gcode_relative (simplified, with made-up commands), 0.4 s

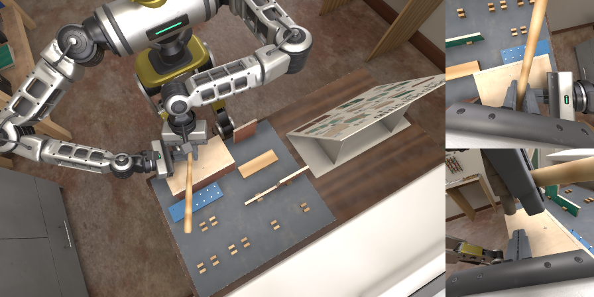R 360 -100 113, 16 91 -38, 98 -17 0, 1. L 392 -103 179, 29 -15 -94, -45 -89 1, 12. Base. Camera 638 -88 806, -33 11 -94, 47 88 -6

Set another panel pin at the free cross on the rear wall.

T1 G91 G1 X0.0 Y0.0 Z0.0 A0.0 B0.0 C0.0 S7.7
T2 G91 G1 X0.0 Y0.0 Z0.0 A0.0 B0.0 C0.0 S0.0
